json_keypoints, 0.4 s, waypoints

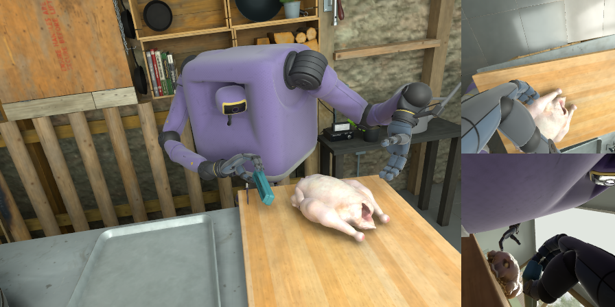R 269 184 1000, 15 94 -31, -30 35 89, 29, tips 17 14 106, 26 59 107, 7 59 107. L 173 534 1075, 93 -28 -22, 21 -6 98, 83, tips 17 11 104, 26 -92 106, 7 -92 106. Camera 967 707 1448, -69 -61 -39, -62 77 -11
{"right": {"points": [251.4, 71.1, 1037.4, 276.6, 175.1, 977.8, 261.9, 192.1, 1021.4], "thumb": [17.4, 14.2, 105.6], "index": [26.3, 58.9, 106.7], "middle": [7.2, 58.9, 106.7]}, "left": {"points": [61.2, 568.1, 1100.7, 184.0, 531.2, 1125.0, 162.6, 536.9, 1024.8], "thumb": [16.7, 10.9, 103.9], "index": [26.3, -92.3, 106.4], "middle": [7.2, -92.3, 106.4]}}

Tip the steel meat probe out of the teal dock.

{"right": {"points": [254.2, 94.8, 1054.0, 287.3, 188.3, 984.3, 271.7, 206.1, 1009.3], "thumb": [22.4, 43.4, 97.5], "index": [26.3, 40.4, 99.4], "middle": [7.2, 48.3, 103.4]}, "left": {"points": [60.9, 568.1, 1100.7, 183.7, 531.3, 1125.0, 162.4, 537.0, 1024.8], "thumb": [17.0, 10.8, 104.2], "index": [26.3, -91.9, 105.6], "middle": [7.2, -91.9, 105.6]}}
